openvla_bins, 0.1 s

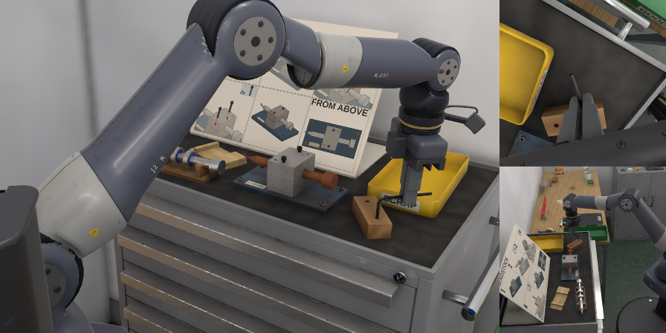R 262 49 1011, -3 90 44, 19 44 -88, 4. Base. Camera 526, 2 -91 -42

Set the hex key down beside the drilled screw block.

128 131 129 128 128 128 0 128 128 128
